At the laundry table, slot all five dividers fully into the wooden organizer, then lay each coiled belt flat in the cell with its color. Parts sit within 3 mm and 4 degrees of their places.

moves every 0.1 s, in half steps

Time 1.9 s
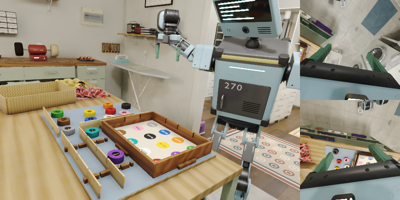C517 R524528528500600500586500450110e522491604 L671519413501600500587500450110e733471457

hold
B501498503
B505494512
B510488525
B515482537
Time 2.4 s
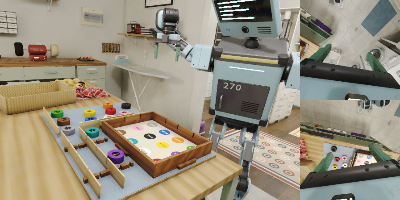C517 R521528521500600500589500454110e517491598 L674519414500600500589500455110e733471460

B519477547
B523473556
B525470563
B527468567
B529467570
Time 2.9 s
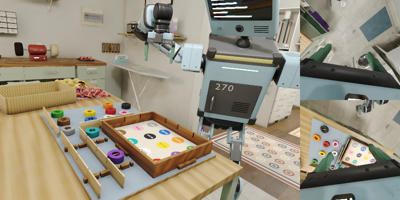C517 R510528488500600500597500476110e490491564 L683519419500600500597500476110e731472476

B529468570
B527469567
B525471562
B523473556
B519477547
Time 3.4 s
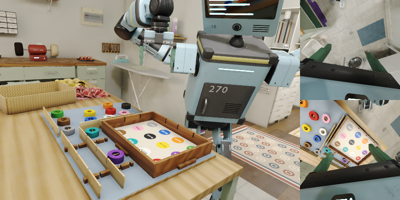C517 R507528451500600500600500500110e469490519 L692519425500600500600500500110e725472493

B514482537
B510488526
B505494514
hold
hold
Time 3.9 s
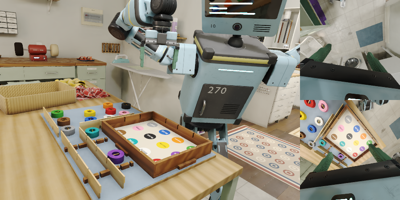C517 R508528441500600500600500507110e464491502 L694519428500600501600500507110e721472499

hold
hold
hold
hold
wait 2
R498500498500502500500
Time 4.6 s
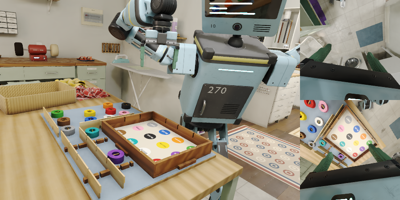C517 R508528441500600500600500507110e464491503 L694519428500600501600500507110e722471499

R494500496500504498500
R490500494498510496500
R484500491498516494500
R477502487498520492500e492514508
R473502483498524490500e490518510
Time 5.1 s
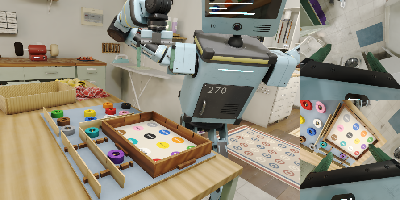C517 R505528440503600499600497497110e463494504 L694519428500600501600500507110e722471499

R467504479495530488500e488524509
R461508478497534486500e486530509
R457510476497538484500e486534507
R453516474499540484500e486538505
R451520472501542482500
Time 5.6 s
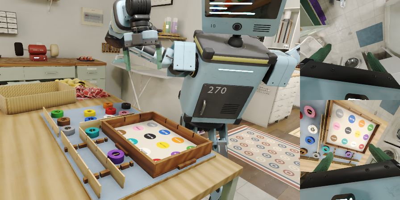C517 R494531433517598493591482463110e459502506 L694519428500600501600500507110e722471499

R447526470503546482500
R447532468503548482500e488546495
R446538466505548480500e488552491
R450546464509548480500e489554486
R452552464513550481500e493550478
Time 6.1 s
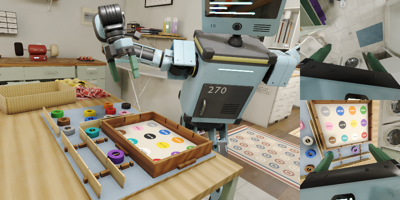C517 R479540424531594486560470426110e456516504 L694518428500600500600500507110e722471499

R456558460515550481500e495550474
R462562458517548483500e499546468
R468564457519546485500e502540464
R474570457521544487500e502542460
R480566455522542491500e506536454
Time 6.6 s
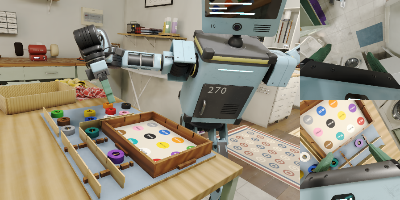C517 R469558413539591487516479404110e456528494 L694518428500600501600500507110e722471499

R484562453522542493500e508526452
R488558452522542497500e512520451
R490556454524540501500e514512447
R492548456522538503500e516504447
R490540458520536507500e518504449
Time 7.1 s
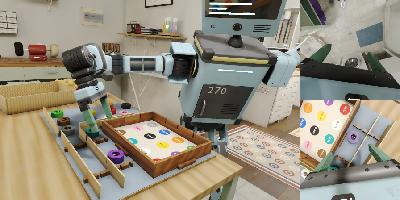C517 R465574400537592492477500403110e460533480 L694519428500600501600500507110e721472499

R488534460520534509500e522500449
R486526463519534513500e522494449
R486516465515532515500e520488457
R483508469513530515500e520484461
R481500471511530516500e520482463
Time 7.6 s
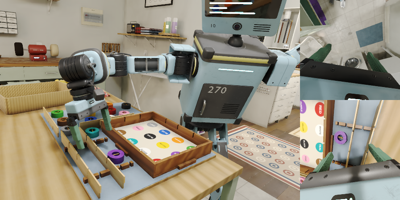C517 R461580390525597497447511416110e466531467 L694519428500600501600500507110e722471499

R479494473509528518500e519478467
R477490477507526518500e517476471
R477484481505524518500e515478477
R479480483505520516500e519478477
R479482487503518514500e513482481
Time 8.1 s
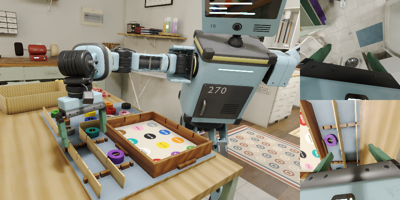C517 R455577384509600500428506431110e471525459 L694518428500600501600500507110e721471499

R481484489501516512500e509484486
R486486493500512510500e507488488
R490484492500510508500
R492494496502506506500
R496496498500502502500
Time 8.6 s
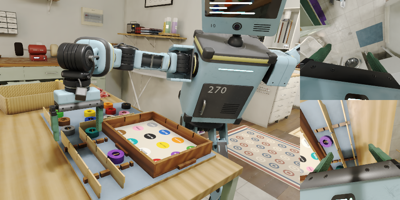C517 R452573382500600500420500440110e473522456 L694519428500600501600500507110e722471499

R498498500
hold
hold
hold
R500512500500502500460
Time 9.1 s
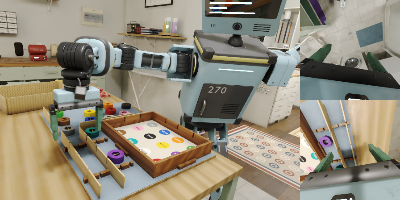C517 R451573382500600500420500440110e473522456 L694519428500600501600500507110e722471499

R500526500500502502460
R500542500500500502460
R500550498500500500460
R500544498500500500460
R500528498500500500460
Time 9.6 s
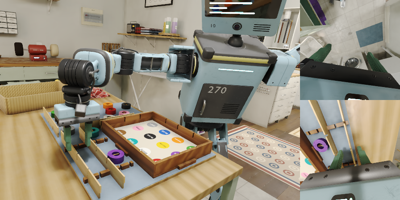C517 R451584382499600500420499441037e473526456 L694519428500600501600500507110e722471499

R500516500500500500472
hold
R500502500
R500502500
hold
hold
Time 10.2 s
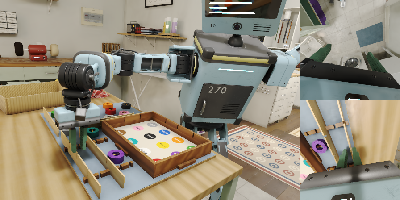C517 R451585382499600500420499441016e473527456 L694519428500600501600500507110e722471499

R498510504
R496520504
R496530502
R498532500
R500530500
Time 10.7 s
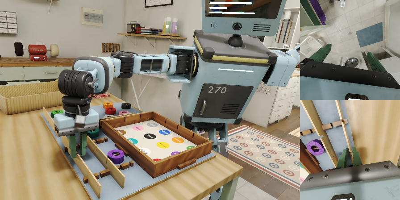C517 R451591383499600500420499441016e472529456 L694519428500600501600500507110e722471499

R500520500
R500512500
hold
hold
hold
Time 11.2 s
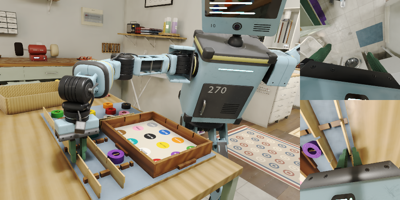C517 R451594383499600500420499441016e473531456 L694519428500600501600500507110e722471499

R500498500502500498484
hold
R500500500500500500500
hold
R500492500
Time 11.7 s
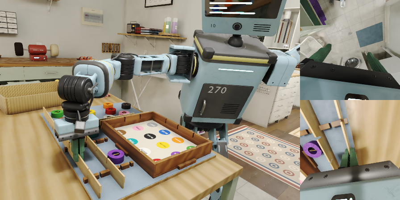C517 R451594383499600501420500440003e473531456 L694519428500600501600500507110e722471499

R500476500
R500454500
R500430502
R515424511
R541440530
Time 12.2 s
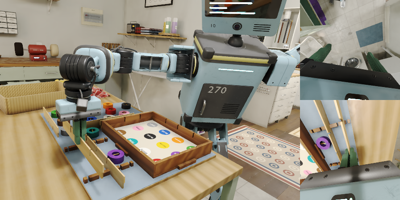C517 R453579384499600500420500441003e471525458 L694519428500600501600500507110e722471499

R560462547e461480560
R575482559e461492564
R587496564
R595504570502500500500
R601500574
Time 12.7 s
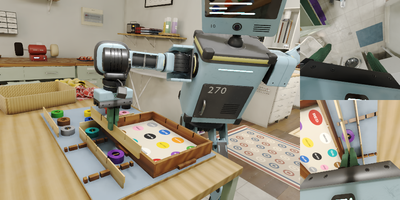C517 R476575401499600500420499441003e462524475 L694518428500600501600500507110e722472499

R604502577
R604504577
R597508572
R587512562502500500500
R560520541
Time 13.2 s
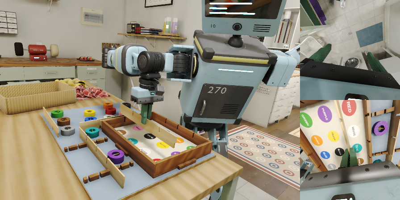C517 R502576420499600500420499440003e459526483 L694519428500600501600500507110e722471499

R533526523
R512522509
R502510502
R500504500
hold
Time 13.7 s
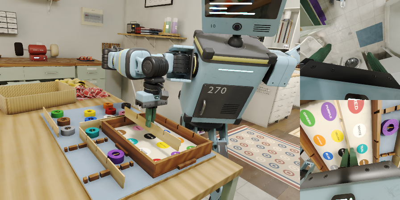C517 R504580422499600500420500441003e458527483 L694519428500600501600500507110e721471499

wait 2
R500502500
R502506502
R500518502
R498530502502500502500
R498530502
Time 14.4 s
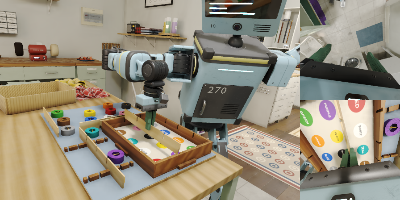C517 R504584422499600501420500441003e459528483 L694519428500600501600500507110e722471499

R500522500
R502510498
R502504498
R502506498498500498500
R502512500
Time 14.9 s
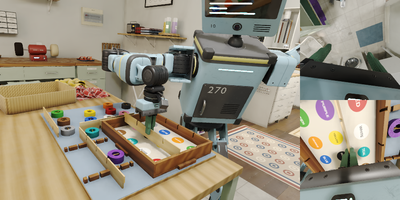C517 R504587422499600501420500440003e459529483 L694519428500600501600500507110e722471499

R500518500498500498500
R498522500
R500520500
R500514500
R500508500
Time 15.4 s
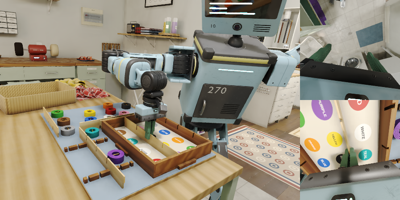C517 R504592422500600500420500440003e458530483 L694519428500600501600500507110e722471499

hold
hold
R500506500500500500513
hold
hold
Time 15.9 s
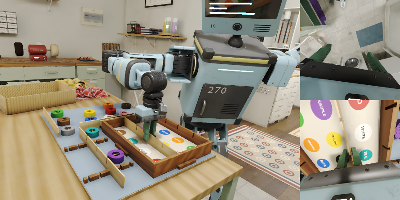C517 R504593422500600500420500440016e458530483 L694519428500600501600500507110e722472499

hold
R500496500
R500486500
R500474500e498490502
R500456500e500486500
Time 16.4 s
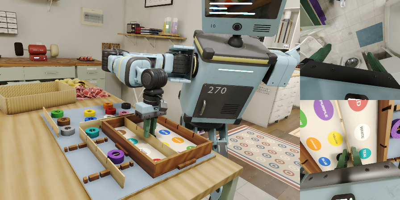C517 R504589422500600500420500440016e458529483 L694519428500600501600500507110e722471499

R498444500500504500500e500486502
R488452495500526500500
R473466487500550500500
R465484482502570500500
R461494478500582500500
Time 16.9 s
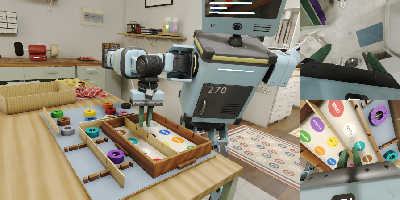C517 R498579419500600500402500479016e458527484 L694519428500600501600500507110e722471499

R461500476500584500500
R459500476500584500500
R459500476500586500500
R459502478500586500500
R459500478500586500500
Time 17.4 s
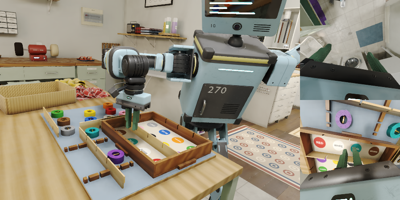C517 R487579412500600500418500557016e458527484 L694519428500600501600500507110e722471499

R459498476498584500500
R459500476500584500500e500492492
R461502478500584500500
R461498476500586502500
R459500476500586502500
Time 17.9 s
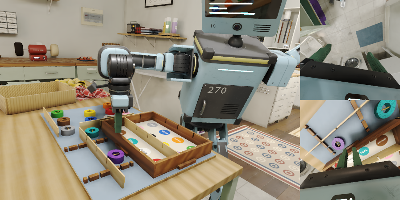C517 R476579406500600500485500599016e459526481 L694519428500600501600500507110e722471499

R459500476500586500500
R459500478500584500500
R459500478500584500500
R459502476500584500500
R463508478500578500500e507492482
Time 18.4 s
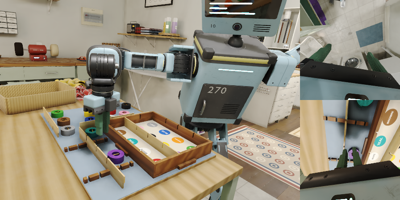C517 R464580399500600500561500579016e461526477 L694519428500600501600500507110e722471499

R469516481500566500500
R479524489500542502500
R492530494500520502500
R498520498
R500510500
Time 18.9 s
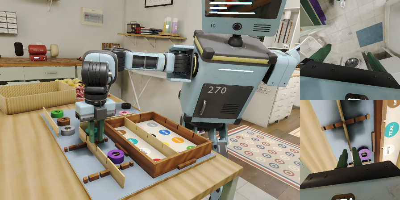C517 R461586397500600500580500560016e462526474 L694519428500600501600500507110e722471499

R500504500500500500500
hold
hold
R500506500
R502516498
R502526498
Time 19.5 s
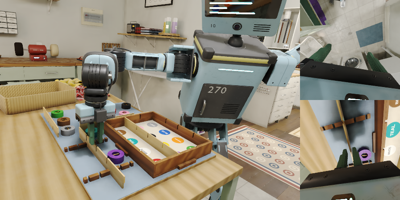C517 R461587397500600500580500560016e462527474 L694519428500600501600500507110e722471499

R500532500
R500530500
R500522500
R500510500
R500502500
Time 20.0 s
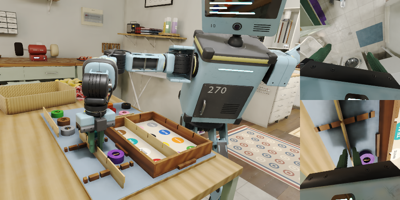C517 R461594397500600500580500560016e462529473 L694519428500600501600500507110e722471499

hold
hold
R500500500500500500484
hold
hold
hold
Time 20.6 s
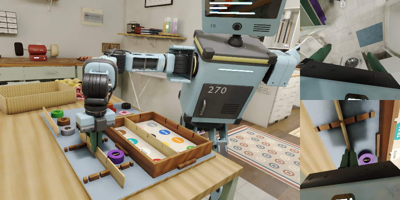C517 R461594397500600500580500560003e462529473 L694519428500600501600500507110e722471499

R500492500
R500476500
R500452500
R500428502
R508424508500486500500
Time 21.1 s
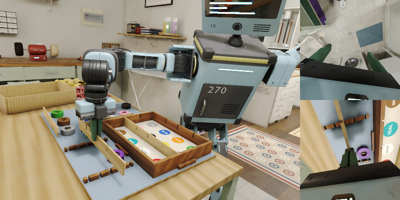C517 R461582397500600500580500561003e462527474 L694519428500600501600500507110e722471499

R525438517500462500500
R541460524500440500500
R551482532500424500500
R556496534500416500500
R556502536502416500500
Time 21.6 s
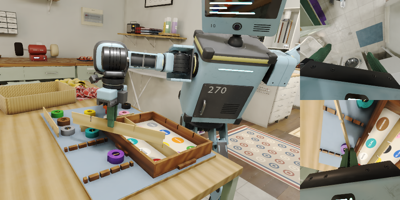C517 R474574405499600499526501597003e460526480 L694519428500600501600500507110e722471499

R556502536502416500500
R556500534500416498500
R556500534500416498500e493498516
R558500535500414500500e495496512
R556500536500416500500e496498510
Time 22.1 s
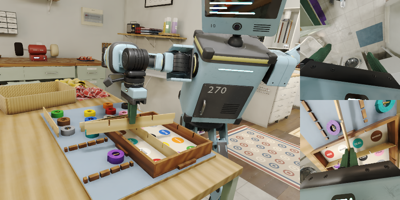C517 R489575414500600499448500585003e458526484 L694519428500600501600500507110e722471499

R556502534502416500500
R556500534502416500500
R556500536500416500500
R556500534500416500500
R556500534500416500500
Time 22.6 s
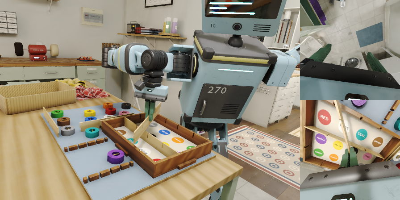C517 R505575424499600500402500521003e458526485 L694519428500600501600500507110e722471499

R556500534502414500500
R556500534502416500500
R554504534502420500500e503490484
R549508530500426498500
R537514522500444498500
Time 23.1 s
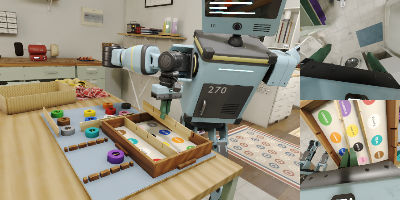C517 R519576433500600500414500449003e459525481 L694519428500600501600500507110e721471499

R521522513500468500500
R508522506500486500500
R504514500
hold
hold
hold
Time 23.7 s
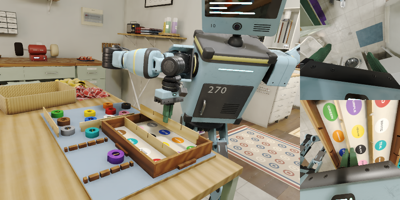C517 R521579434500600500420500440003e460526480 L694519428500600501600500507110e722471499

R498504500
R500510502
R500520502502500502500
R498530502504500504500
R498530500
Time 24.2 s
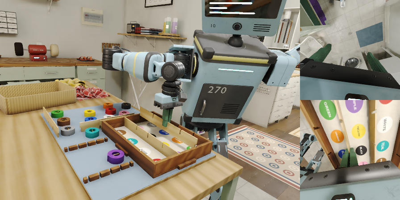C517 R521584434499600501420500440003e460527479 L694519428500600501600500507110e722471499

R500522500
R502510498
R504506498
R502506498498500498500
R500510498496500496500
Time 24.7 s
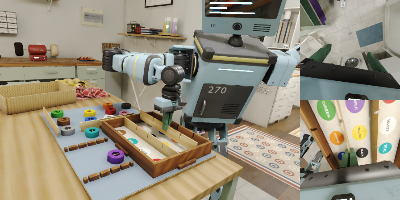C517 R521588434499600501420500440003e460528479 L694519428500600501600500507110e722471499

R498516500
R500522500
R500522500
R500516500
R500508500
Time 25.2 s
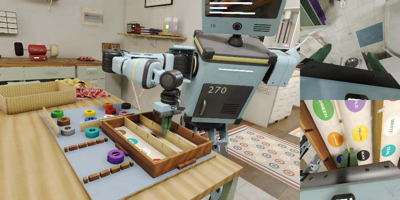C517 R521592434500600500420500440003e460529480 L694519428500600501600500507110e722471499

hold
hold
R500504500500500500513
hold
hold
